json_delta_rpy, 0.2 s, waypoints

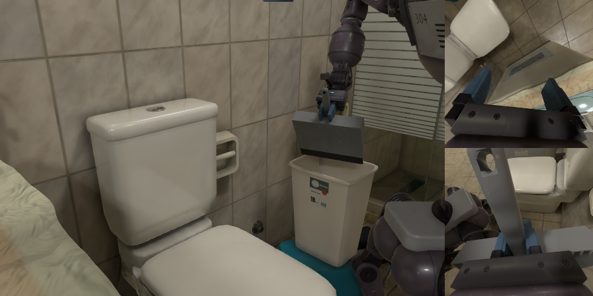R 350 -381 778, 38 72 -58, 88 -47 0, 22. L 584 421 1137, 3 0 -100, 0 100 0, 94. Camera 624 876 1105, 7 -94 -33, -100 -6 -2

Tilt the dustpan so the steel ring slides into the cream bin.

{"right": {"position": {"x": 0.2, "y": -2.0, "z": 2.0}, "rotation": {"roll": 0.1, "pitch": 0.0, "yaw": 0.1}, "grip": 0.00}, "left": {"position": {"x": -0.3, "y": 0.4, "z": 0.1}, "rotation": {"roll": 0.2, "pitch": 0.2, "yaw": -0.1}}}
